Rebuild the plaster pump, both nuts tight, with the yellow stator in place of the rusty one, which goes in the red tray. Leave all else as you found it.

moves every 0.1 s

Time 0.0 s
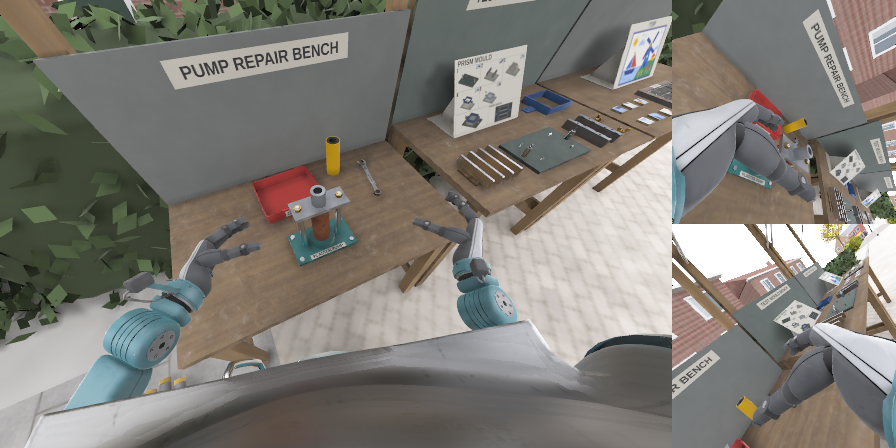C555 R558598331440506580580494560096t515488623i521606624m504606625e578599207 L455595312582497557552461424096t515512623i521394624m504394625e409599197 E490555

hold
Lt507496501i500497499m500499500
Lt537474501i501491496m500491499
Lt558443487i503475486m500477495
Lt552417467i505469479m500461482
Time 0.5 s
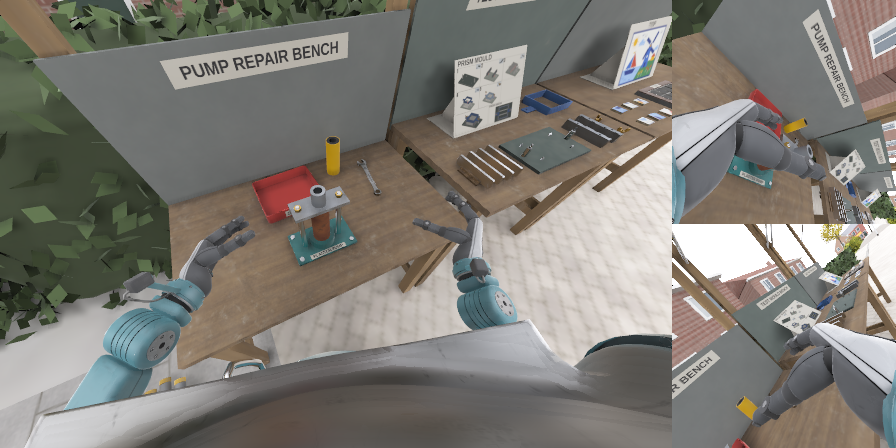C555 R558598331440506580580494560096t515488623i521606624m504606625e578599207 L455595312582497557552461424091t549491624i522386621m504384624e409599197 E490555

Lt513410453i505469475m500464479
Lt487435462
Li501497496m500492493
Lt490490494i498505505m500501501
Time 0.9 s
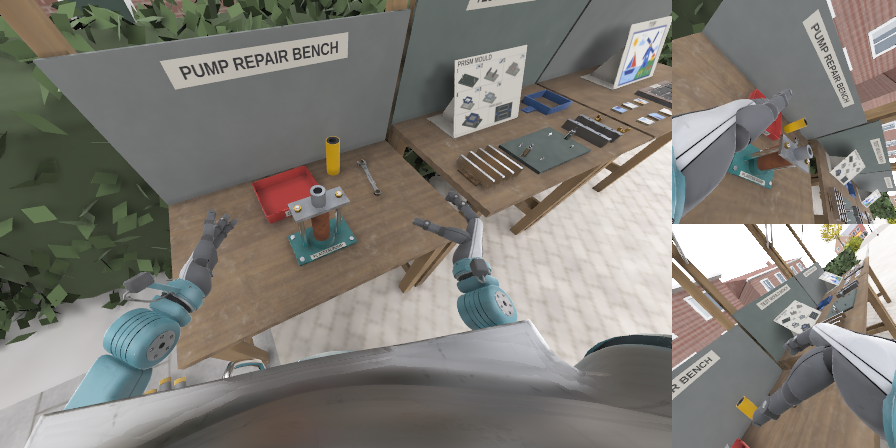C555 R558598331440506580580494560096t515488623i521606624m504606625e578599207 L455595312582497557552461424034t564402578i527357598m504349604e409599197 E490555

Lt494505505i492528522m500528517
Lt491520511i490559528m500574516
Lt481534511i493581520m502599481
Lt470544501i497565507m502578455
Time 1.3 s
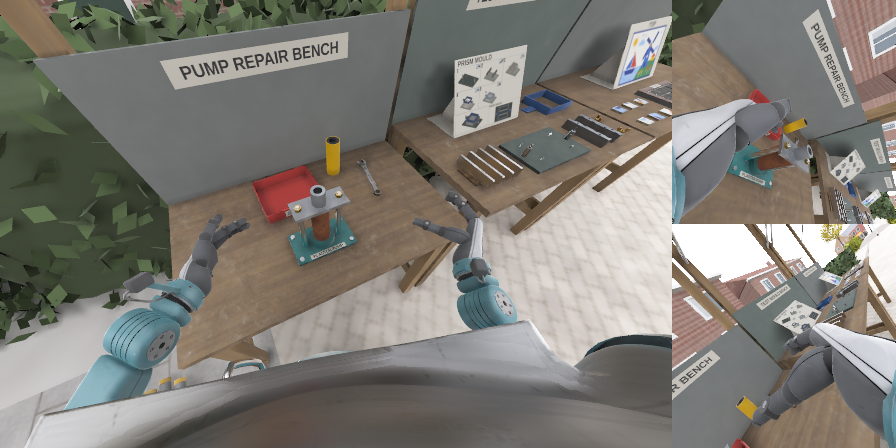C555 R558598331440506580580494560096t515488623i521606624m504606625e578599207 L455595312582497557552461424000t551417588i516411628m503420621e409599197 E490555

Lt472537494i500538498m503537454
hold
Lt490510495m500501493
Lt497503498i500502500
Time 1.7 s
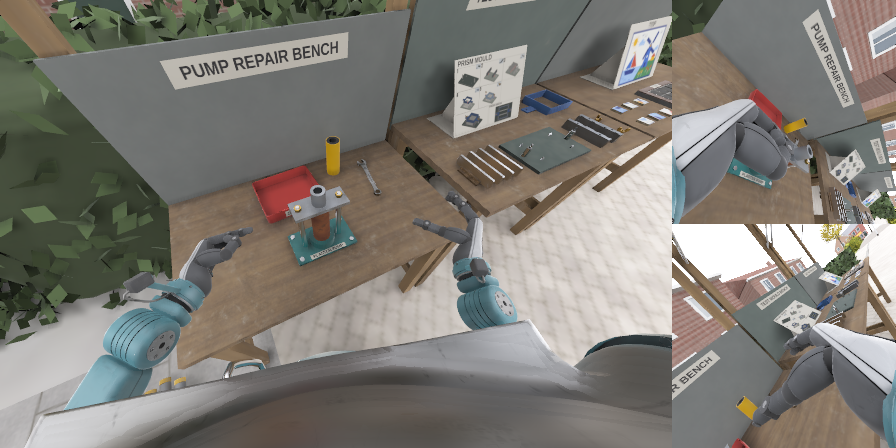C555 R558598331440506580580494560096t515488623i521606624m504606625e578599207 L455595312582497557552461424000t524453582i516447626m506457575e409599197 E490555

Rt507504501i500503499m500501500 Lt498502499i500503499
Rt537527501i501509496m500509499 Lt498502499i501503499
Rt558557487i503525486m500522495 Li501503499
Rt552583467i505531479m500539482 Lt499501500i500501500
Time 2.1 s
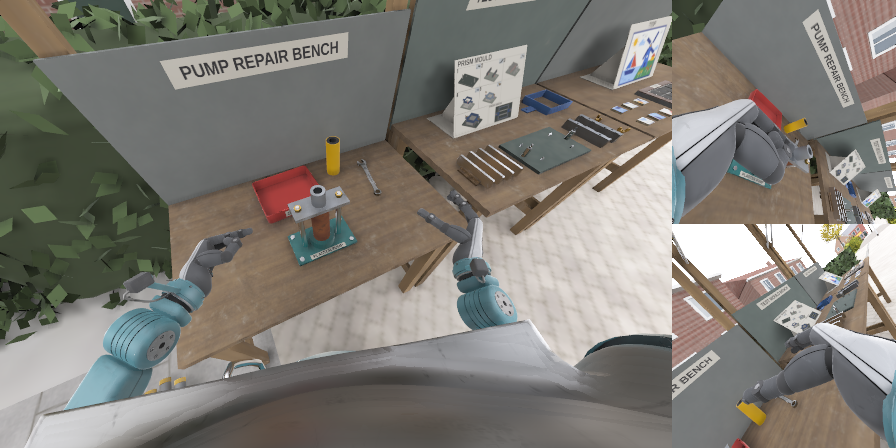C555 R558598331440506580580494560090t549510624i522614621m504616624e578599207 L455595312582497557552461424000t521455580i518453624m506456575e409599197 E490555

Rt513590452i505531475m500536479
Rt487565462
Ri501503496m500508493
Rt487511495i498495505m500499501
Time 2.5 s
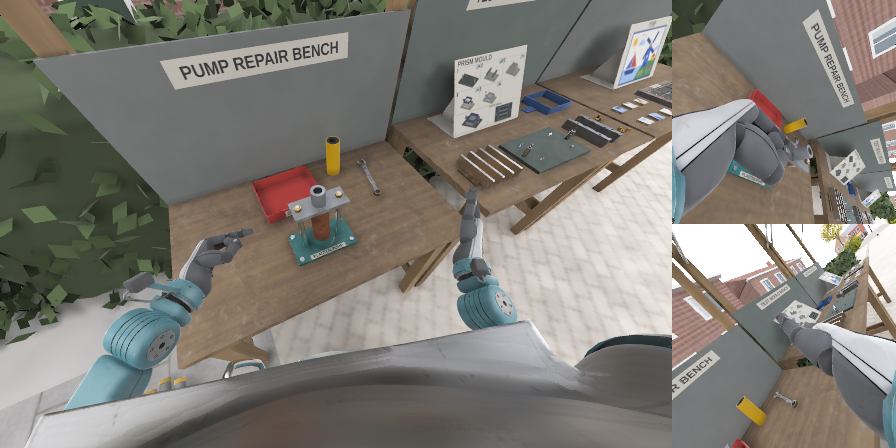C555 R558598331440506580580494560034t564598578i527643598m504651604e578599207 L455595312582497557552461424000t521456580i517452625m506456575e409599197 E490555

Rt494495505i492472522m500477515
Rt491479511i490441528m500423515
Rt482464510i493419520m501403484
Rt470455500i497435507m502420458
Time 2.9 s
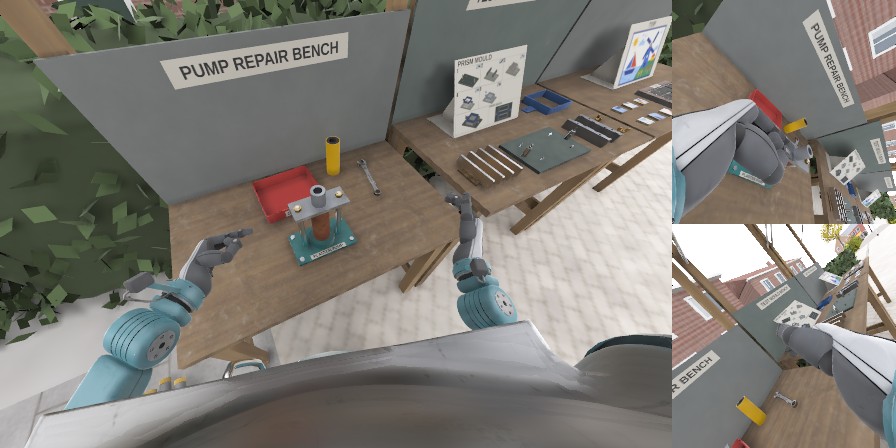C555 R558598331440506580580494560000t551583587i517589628m504580621e578599207 L455595312582497557552461424000t521456580i517452625m506456575e409599197 E490555

Rt473463494i501462498
Ri501488498m501491480
Rt492490498i500496499
Rt497497498m501499494
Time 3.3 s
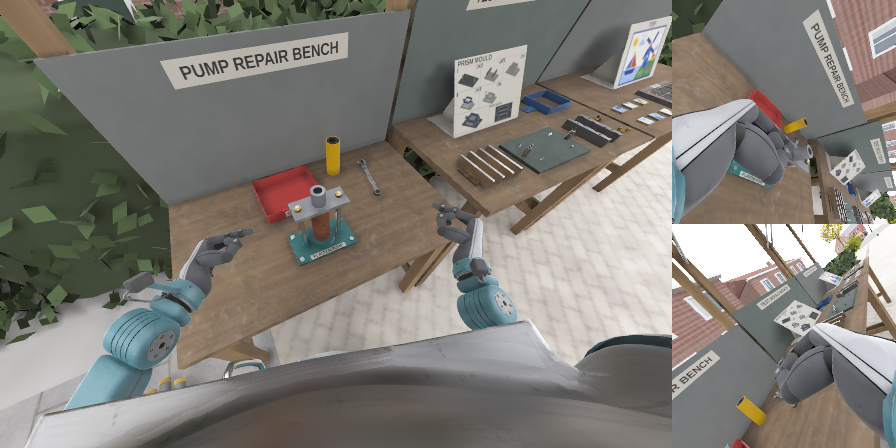C555 R558598331440506580580494560000t524547582i517552626m506544580e578599207 L455595312582497557552461424000t521456580i517452625m506456575e409599197 E490555

Rt498498499i500496499 L500500501
Rm500500496 L502501503501501503500
L504501507501503507500
Rt499499499 L507502512502504512500e499505518
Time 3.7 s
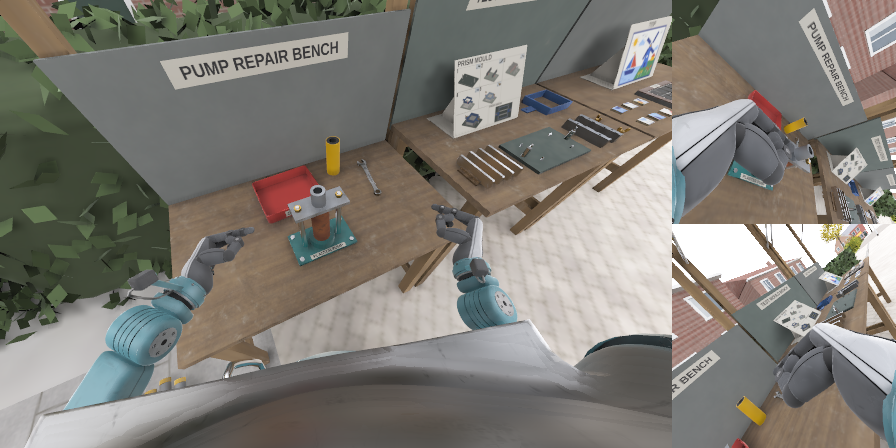C555 R558598331440506580580494560000t523545581i517548625m506544574e578599207 L456596314583500556552465422000t521456580i517452625m506456575e408599199 E490555

Rt499499499 L509502517504506516500e500508524
L511502521505508521500e499508531
Rt499500500 L513502525505510525500e496506538
L513501528506511529500e496503544
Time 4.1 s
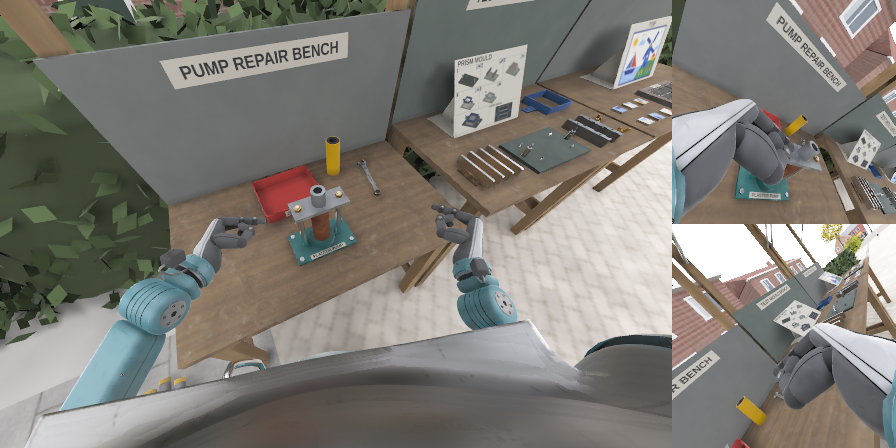C555 R558598331440506580580494560000t522544580i517548625m506544575e578599207 L460598322586522547551485415000t521456580i517452625m506456575e408602212 E490555

L512500529508513532500e495500547
L510498530508514534500e494497550
L508495530509514536500e494493551
L505492530509514537500e495489551
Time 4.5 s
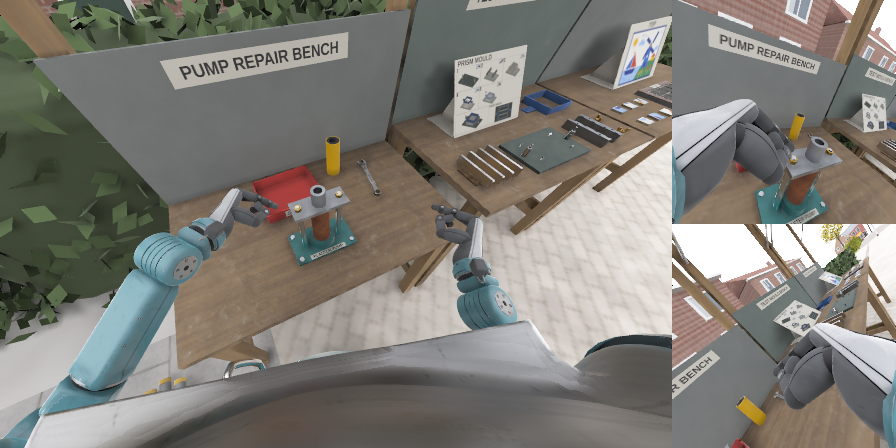C555 R558598331441506580580494560000t521544580i517548625m506544575e578599207 L465598334574557536532517407000t521456580i517452625m506456575e406601233 E490555

L501490528509514537500e495484549
L498489526508514536500e495481546
L495487524507513535500e495479542
L493486522507511532500e497479537
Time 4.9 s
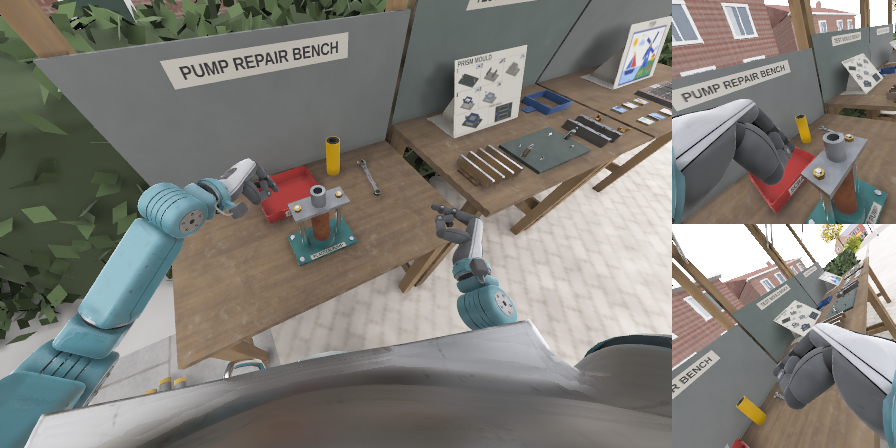C555 R558598331440506580580494560000t521544580i517548625m506544575e578599207 L463595345543584532498537407000t521456580i517452625m506456575e404594252 E490555

L492485519506510527500e497480531
L493486515504508522500e498482525
L494488511503506517500e499485518
L495492507502504512500e499490512
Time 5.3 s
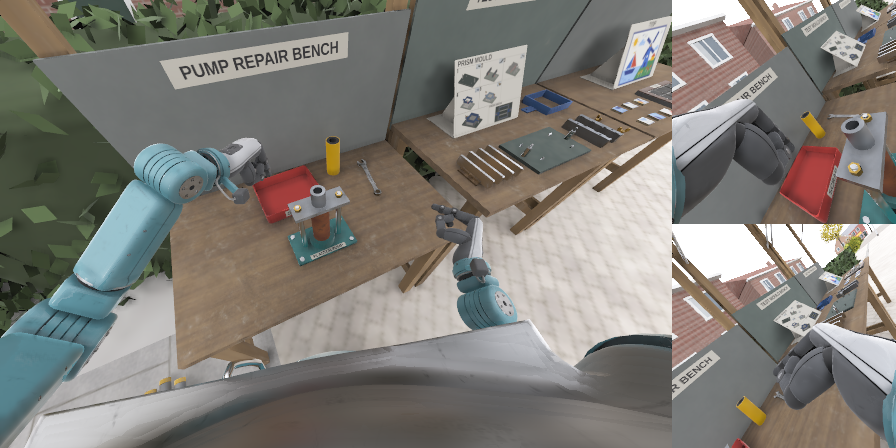C555 R558598331440506580580494560000t521544580i517548625m506544575e578599207 L459590352517592535474538411000t521456580i517452625m506456575e403586263 E490555

L497496503501502506500
hold
L500500500500500500500
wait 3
R498499503
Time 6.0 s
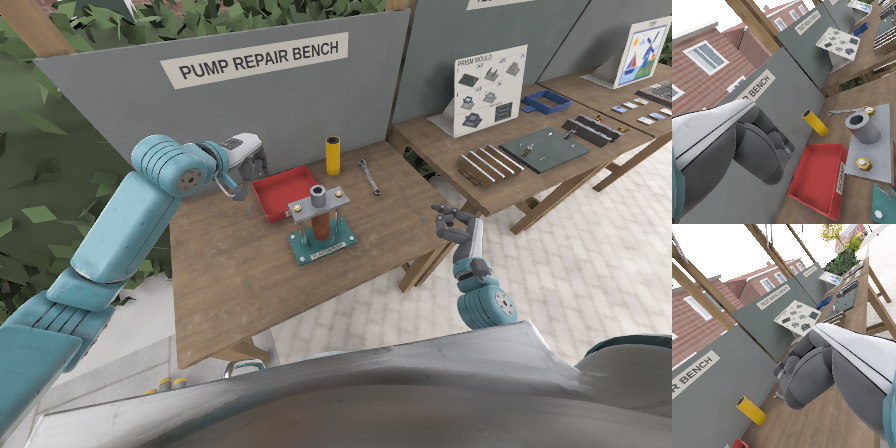C555 R558598331440506580580494560000t521544580i517548625m506544575e579599207 L458588353512593535470538412000t521456580i517452625m506456575e402585265 E490555

R495498507500500499500
R491497513500499497500e499507514
R486497519500499496500
R481495524500498494500e500512529
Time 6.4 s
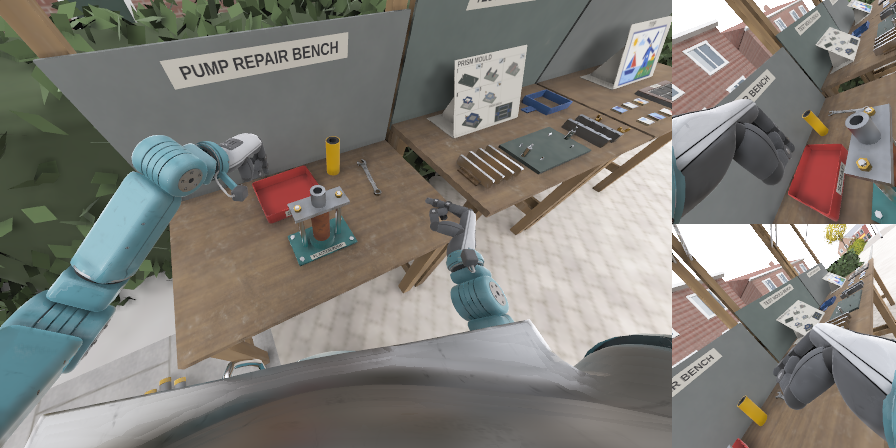C555 R554597336440508580579492561000t521544580i517548625m506544575e578602213 L458588353512593535471538412000t521456580i517452625m506456575e402585265 E490555

R476494528499497492500e502512535
R470492531498495490500e502511542
R464491532498492487500e503510547
R459491532497490484500e503507552
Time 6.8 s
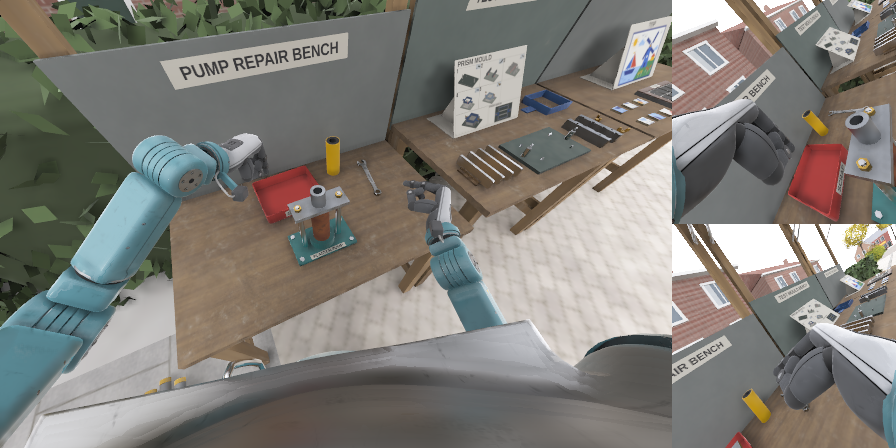C555 R542595348436518575573482566000t521544580i517548625m506544575e579607230 L458589353512593535471538412000t521456580i517452625m506456575e402585265 E490555

R455491530496487481500e504503555
R452490526496485477500e504498558
R451491522497482473500e504494559
R453491517499480470500e504488558
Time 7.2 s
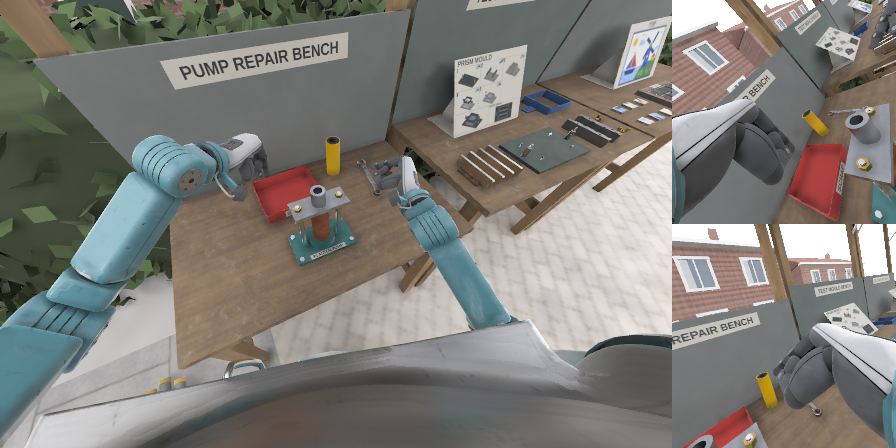C555 R522592359432543559548466580000t521544580i517548625m506544575e580607254 L458588353512593535471538412000t521456580i517452625m506456575e402585265 E490555

R457492512500478468500e505483556
R463493507501478467500e505479553
R470494503502477467500e505477549
R477495500502478468500e505475543
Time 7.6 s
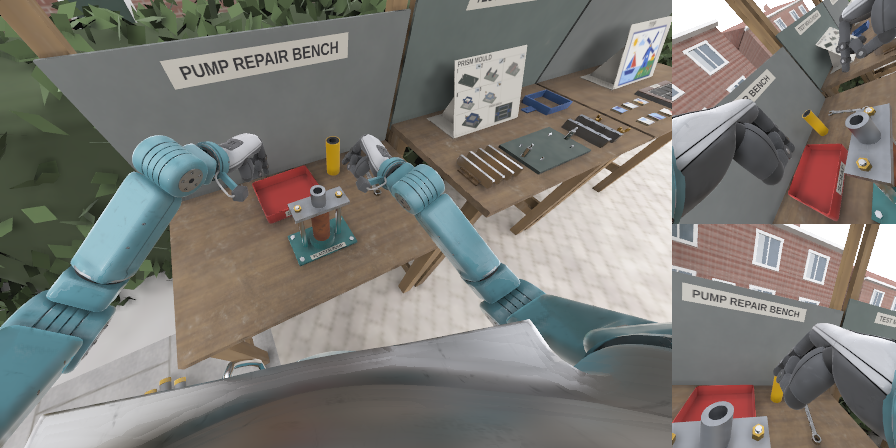C555 R506590362444573540501452588000t521544580i517548625m506544575e581599276 L458589353512593535471537412000t521456580i517452625m506456575e402585265 E490555

R484496498503479470500e504475538
R490496498503481473500e504476531
R494497498503483477500e504478526
R498497498503486482500e504480520
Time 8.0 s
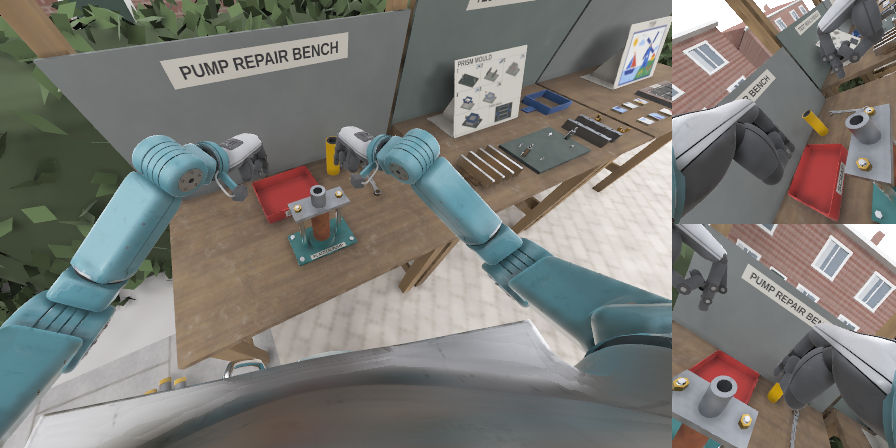C555 R502589361467589531459457580000t521544580i517548625m506544575e582589290 L458588353512593535471538412000t521456580i517452625m506456575e402585265 E490555

R500498498502489486500
R500498499501493491500
R500499500500496495500
hold
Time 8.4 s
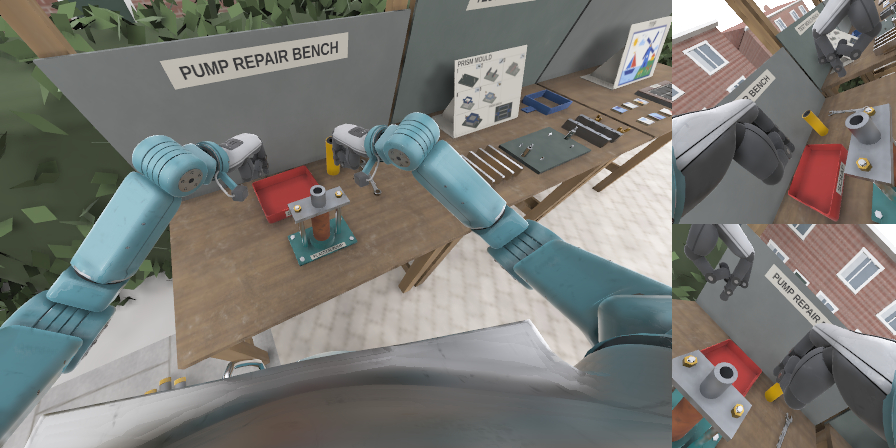C555 R502589360477593530444463574000t521544580i517548625m506544575e583584295 L458588353512593535471538412000t521456580i517452625m506456575e402585265 E490555

hold
E501500
E513504
E530511
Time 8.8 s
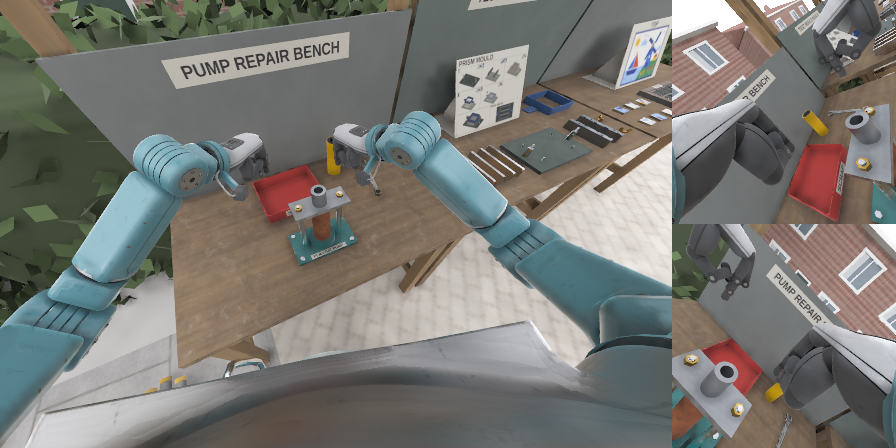C555 R504589360478593530444463574000t521544580i517548625m506544575e584584294 L459588354513593535469538412000t521456580i517452625m506456575e403585266 E491555

E541515
E534513
hold
hold
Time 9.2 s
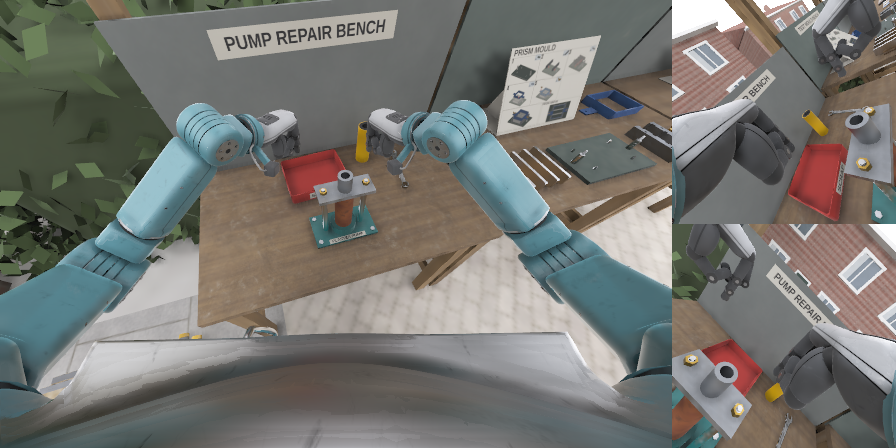C558 R522588360482593533456463582000t521544580i517548625m506544575e592583282 L478587359518593533457538418000t521456580i517452625m506456575e409584281 E499558

hold
hold
hold
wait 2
B500494506
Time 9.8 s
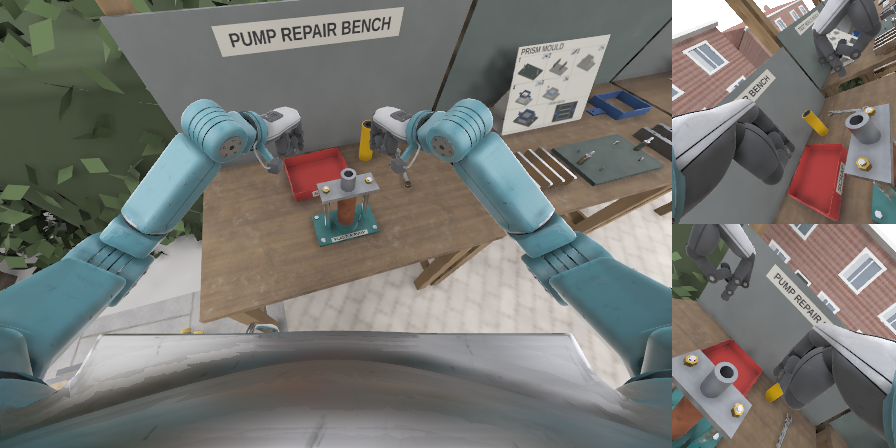C558 R524587359482593533457463582000t521544580i517548625m506544575e593583281 L479587359518593533456538418000t521456580i517452625m506456575e409584282 E500558

B499481517
B498466531
B498454542
B499446550
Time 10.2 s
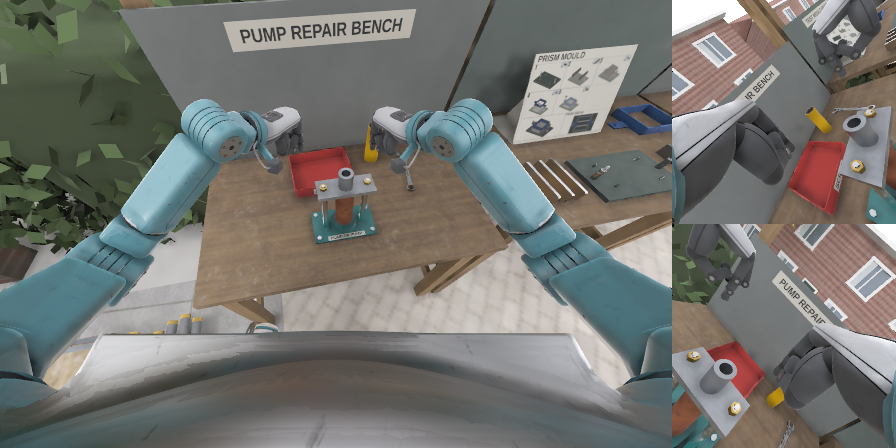C558 R524587359483593533457463582000t521544580i517548625m506544575e591583280 L479587360518593533456538418000t521456580i517452625m506456575e407584284 E500558

B499442553
B499444552
B499450546
B499460536
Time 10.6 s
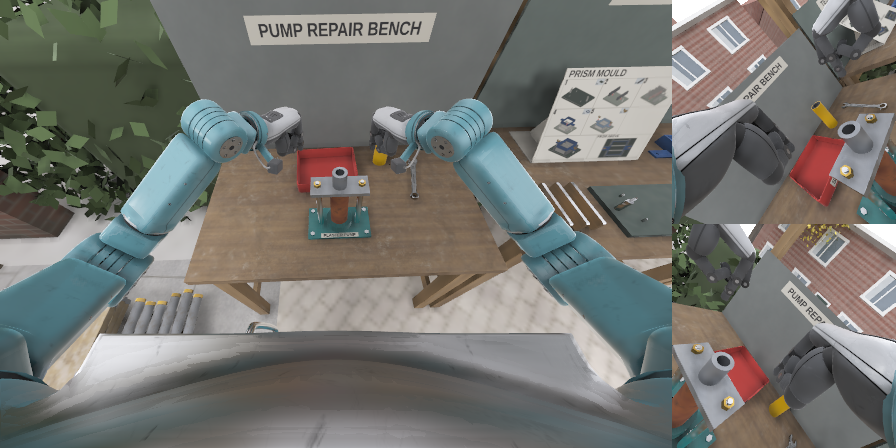C558 R523587359482593533457463582000t521544580i517548625m506544575e591583280 L478587360518593533456538418000t521456580i517452625m506456575e407584283 E500558

B499474524
B500489511
L497500500500500500500
hold
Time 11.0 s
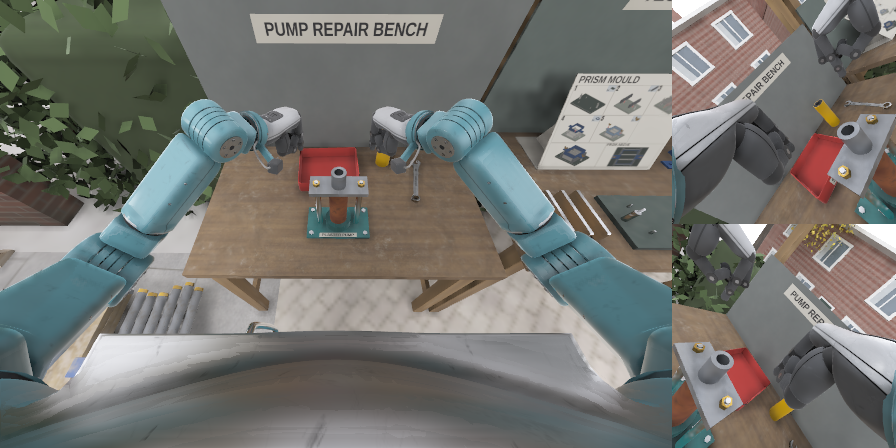C558 R524587359482593533456463582000t521544580i517548625m506544575e593583281 L479587359518593533456538418000t521456580i517452625m506456575e410584281 E500558

hold
hold
L501500500
hold
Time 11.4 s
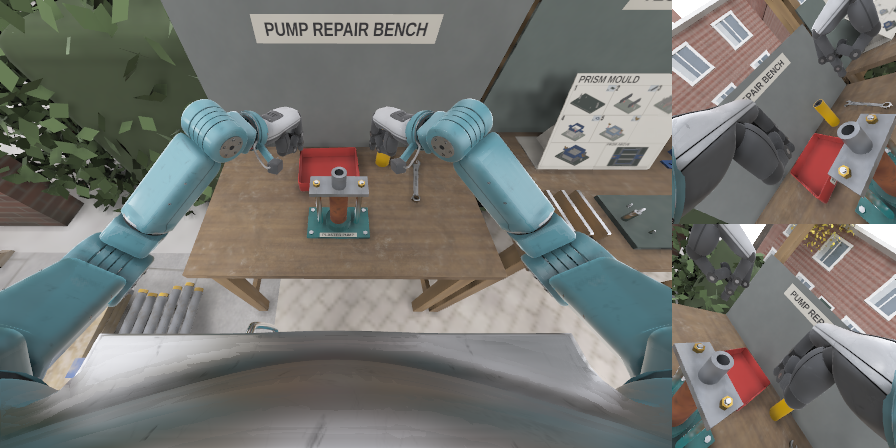C558 R524587359482593533457463582000t521544580i517548625m506544575e593583281 L479587359518593533456537418000t521456580i517452625m506456575e409584281 E500558

hold
hold
hold
R500505500e497508499 L500505500e503507499
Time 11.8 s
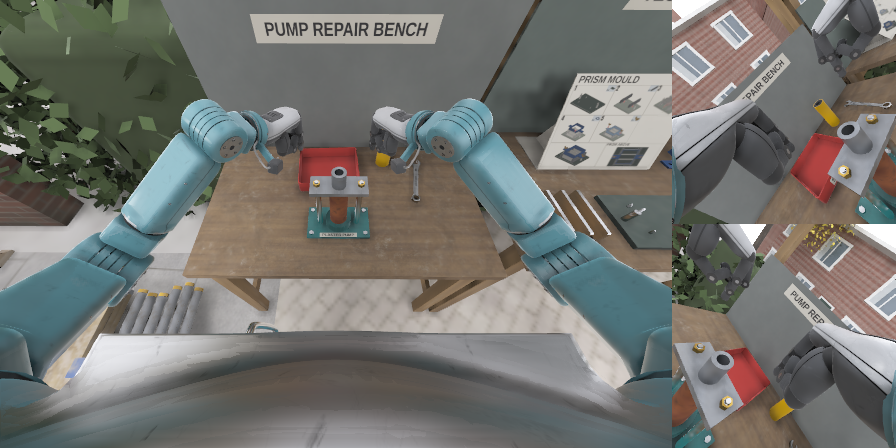C558 R524587359482593533457463582000t521544580i517548625m506544575e593583281 L479587359518593533456538418000t521456580i517452625m506456575e409583281 E500558

R500514500e495519499 L500514500e505519499
R500522500e494527500 L500522500e506527500
R500523501e495529501 L500522501e505529501
R500518500e495526501 L500518501e505525501
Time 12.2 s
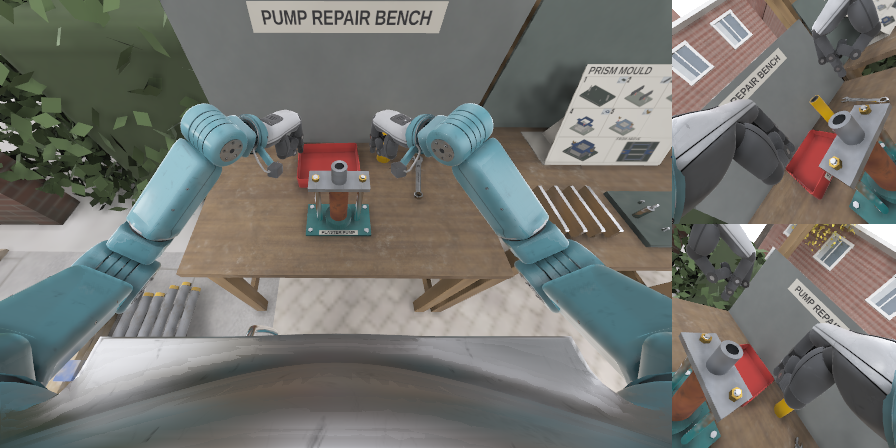C558 R524588358482593533456463582000t521544580i517548625m506544575e591585279 L479588358518593533456537418000t521456580i517452625m506456575e411585279 E500558

R500510500e495518501 L500510500e505517500
R500502500e496507500 Le504507500
hold
R500500499
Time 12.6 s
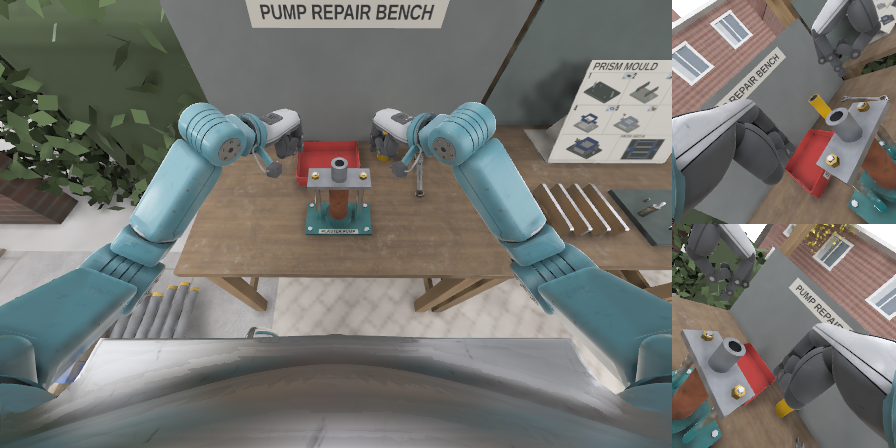C558 R524587357482593533457463582000t521544580i517548625m506544575e589587279 L479587357518593533456538418000t521456580i517452625m506456575e413587279 E500558

hold
hold
R502518500 L500518496
R503535501500501500500 L501535493
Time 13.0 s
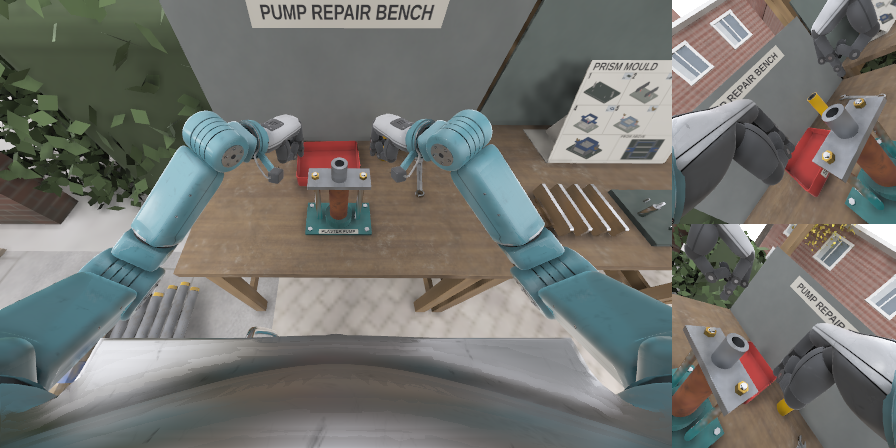C558 R524592357483593533457463582000t521544580i517548625m506544575e590588277 L479592356518593533456537418000t521456580i517452625m506456575e413589277 E500558

R503541500 L502541493500501500500
R502536500 L503536495
R500527500 L503526497
R498516500 L504516498
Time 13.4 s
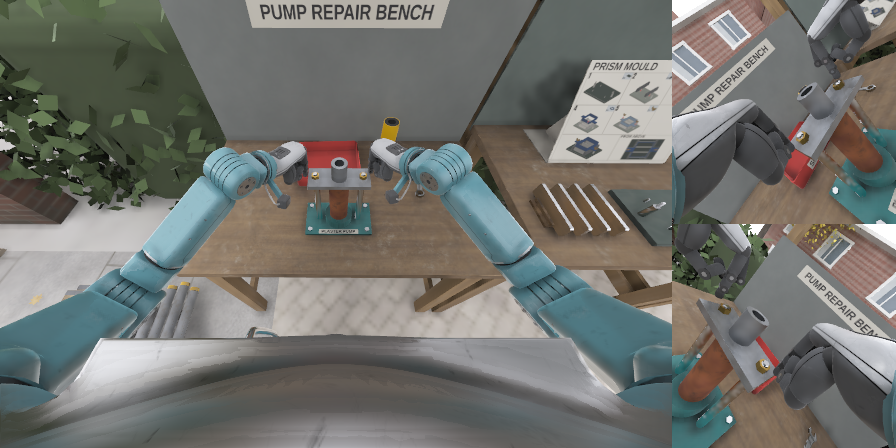C558 R524605357483593533457463582000t521544580i517548625m506544575e590593271 L480605354518593533456538419000t521456580i517452625m506456575e412594270 E500558

R494507502 L508507497
R490501505 L512502495
R488499505 L515500496
R489500502 L516500497
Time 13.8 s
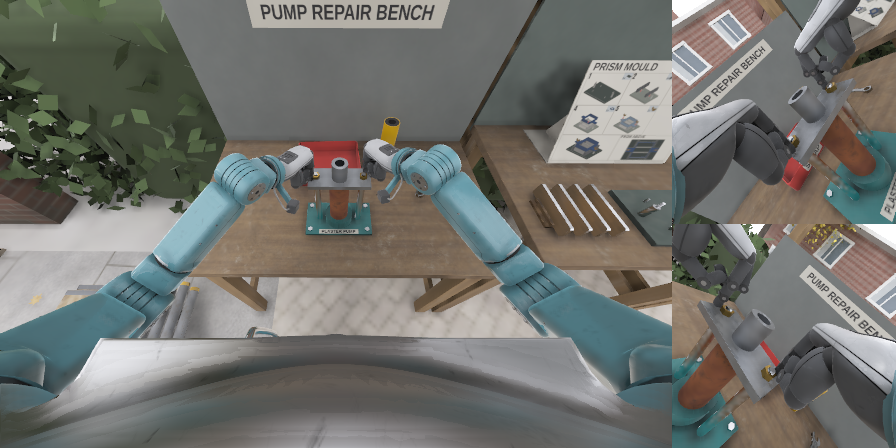C558 R521606359483593533457463582000t521544580i517549625m506544575e587593272 L485606353518593533456538419000t521456580i518456623m506456575e416595269 E500558

R490501497i500499500 L517500501i500498501
R490501492 L515500506i499497501
R491501488500500500500 L510499509
R494501485i501496499 L505499511i499494502
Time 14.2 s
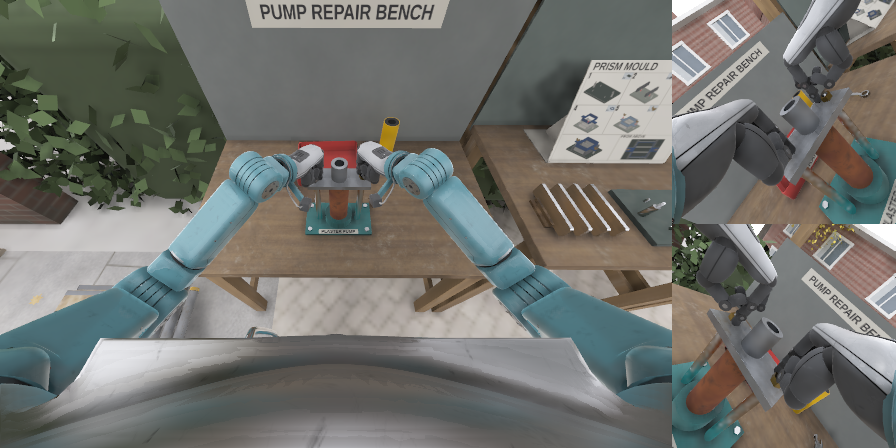C558 R517606356483593534457462582000t521544580i516552626m506544575e584595271 L490606355518593533455537419000t521456580i518455623m506456575e421596271 E500558

R499501485i501494498 L498499510i499495502
R504500487i501493498 L493499509
R508500492i501494498 L488500507i499495502
R510500498i500496499 L484500505i499496501
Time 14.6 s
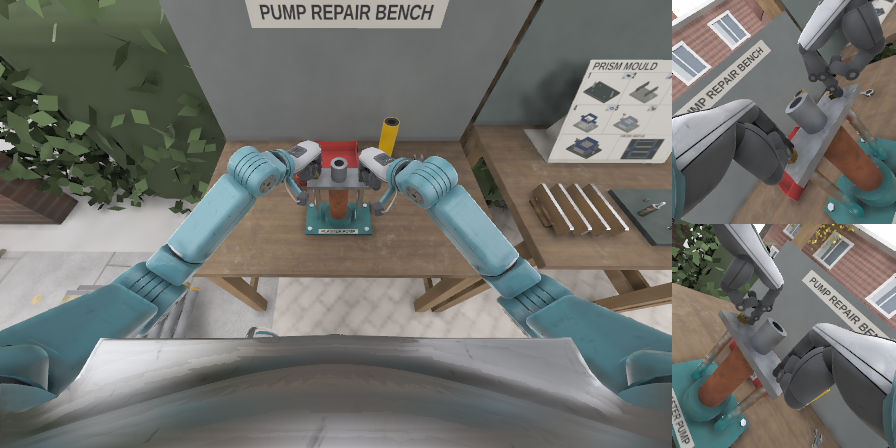C558 R518606351483593533457462582000t521544580i518546624m506544575e585596268 L487606358518593533456538419000t521456581i516448626m506456575e420595273 E500558

R511500503i500499500 L483500500
R510500507i500502501 L485500495
R508500511i500502501 L489501491
R506500514i499505502 L494501489i500503499
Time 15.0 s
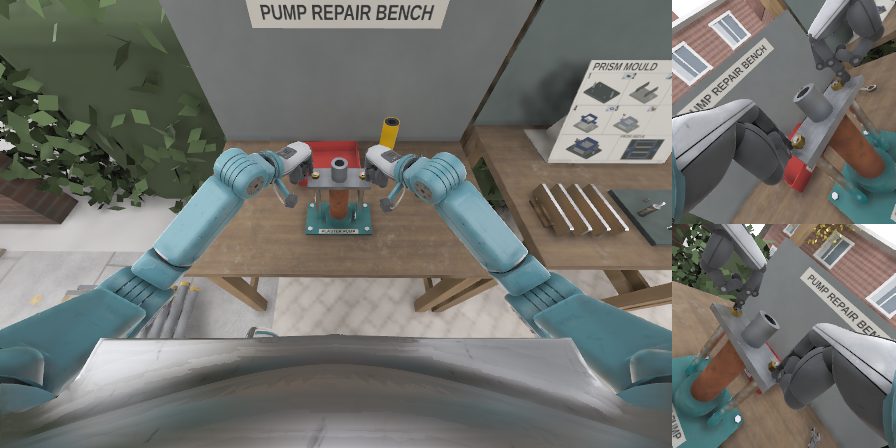C558 R522606354483593533457463582000t521544580i519540622m506544575e588595269 L482606356518593533456538419000t521456581i516447626m506456575e416594271 E500558

R502500515i499506502 L500501490i501504499
R497500514 L505501492i501503499
R491501509i498509503 L511500494i500501500
R488500503i498510504 L516500496i500501500
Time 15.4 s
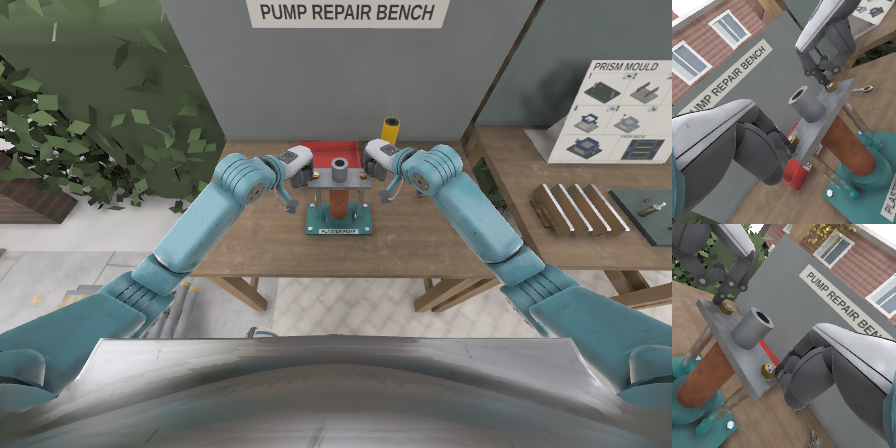C558 R521606359483593533457463582000t521544580i517548624m506544575e587593272 L485606353518593533456538419000t521456580i518455623m506456575e416595269 E500558

R487500496i498508503 L517500500i500499500
R489500492i499505501 L514500506i499497501
R492501489i500499500 L510499509i499494502
R495500488i500499500 L506499511
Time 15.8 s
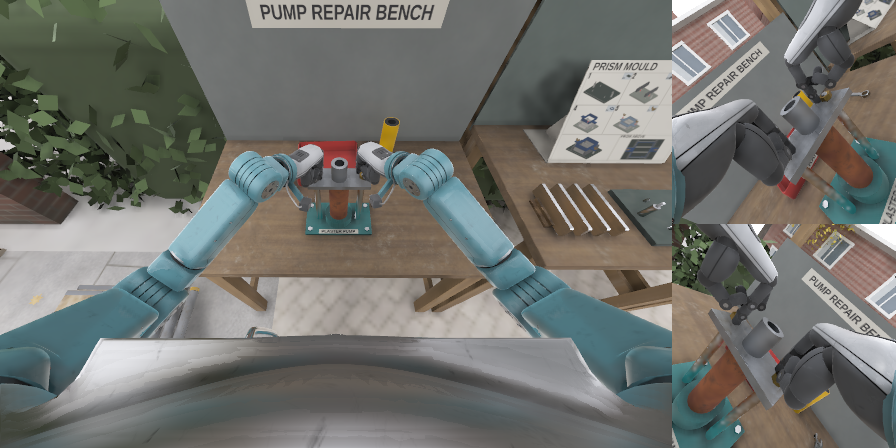C558 R517606355483593533457462582000t521544580i516557627m506544575e584595271 L490606355518593533455537419000t521456580i518456623m506456575e421596272 E500558

R499500487i501495499 L499500511i499496501
R502500488 L493499510
R507500492i501492498 L488499507i499496501
R511500497i501493498 L484500504i499496502
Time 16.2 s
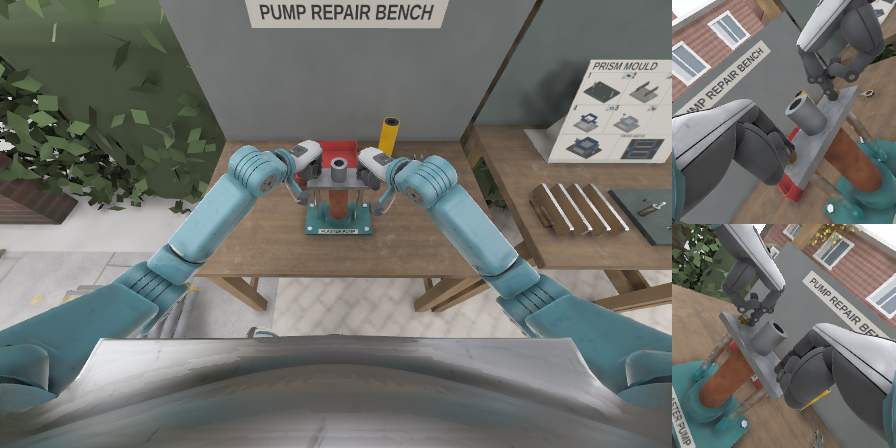C558 R517606351482593533457462582000t521544580i517552626m506544575e585596268 L488606358519593533455538419000t521456581i517450625m506456575e420595273 E500558

R513500504i501493498 L481500499i500498501
R513500509i501494498 L483501494
R511501513i500497499 L489501492i500501500
R507501515i499500500 L495501490i500503499
